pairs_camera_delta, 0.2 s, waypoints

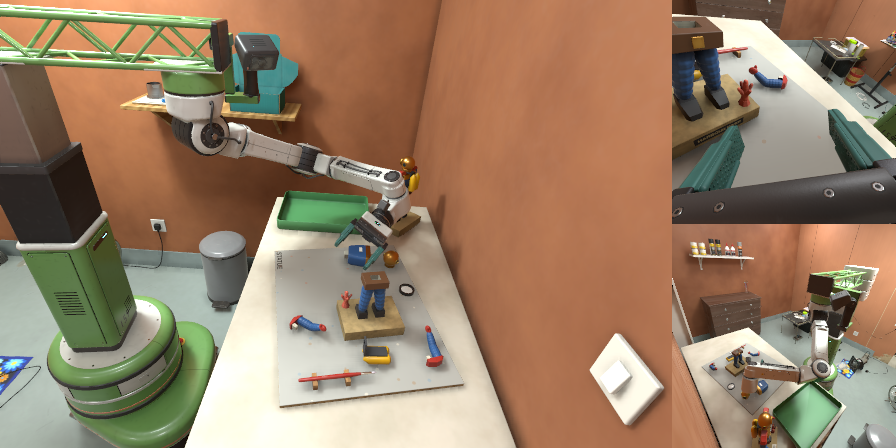R 47 81 977, -62 67 -41, -77 -62 14, 91. Base. Camera 699, 6 -84 -53

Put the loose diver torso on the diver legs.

position x=+3 y=-11 z=+8 rotation rx=+8.2 ry=-2.9 rz=+2.7 grip=+2 | base forward=+0 left=+0 turn_left=+0.0
